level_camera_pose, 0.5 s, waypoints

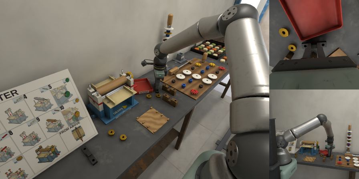R 145 544 732, 0 100 0, 1 0 100, 19. Base. Camera 569, 1 62 78, 100 -2 0
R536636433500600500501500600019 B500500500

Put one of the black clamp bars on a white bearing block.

R536625433500600500501500600000
